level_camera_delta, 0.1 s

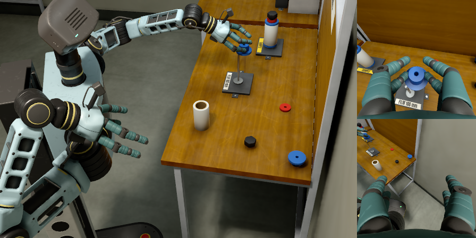R -167 709 733, 74 62 28, 43 -11 -90, 112, tips 19 -66 131, 19 66 131, -19 66 131, -19 -66 131. L 175 939 1404, 86 52 -5, -6 0 -100, 23, tips 19 20 131, 19 -20 131, -19 -24 132, -19 23 132. Base. Camera 1156, -5 68 73, 100 7 0

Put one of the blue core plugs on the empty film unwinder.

R500500500500500500500 L488500519500500500501t500500500i500500500m500523492r500479493 B500500500
